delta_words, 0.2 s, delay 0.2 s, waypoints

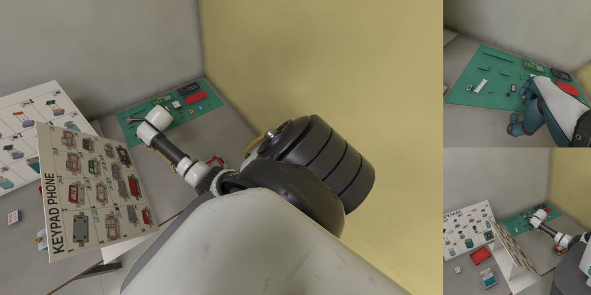R -291 660 476, -21 98 -6, -24 1 97, 28, tips 16 17 107, 16 77 107, 6 44 75, -10 40 66, -21 39 59. Base. Head -50 60. Camera 684, 0 87 50, 100 0 0

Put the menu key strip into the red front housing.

R left 90 down 2 near 12 tipnear 1 close 1t500500500i500499500m500500500r500500501l500500500 B500500500 E500500
